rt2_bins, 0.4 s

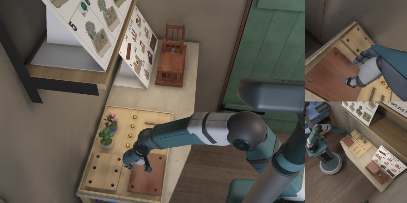R 106 554 952, 15 -29 -95, -14 94 -31, 47, tips 15 15 125, 21 77 126, 4 78 126. Base. Camera -368 323 2010, 60 21 -77, 34 -94 0

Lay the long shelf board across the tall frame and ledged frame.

0 129 136 98 128 128 129 135 128 129 128 128 129 128 128 127 128 128 128 128
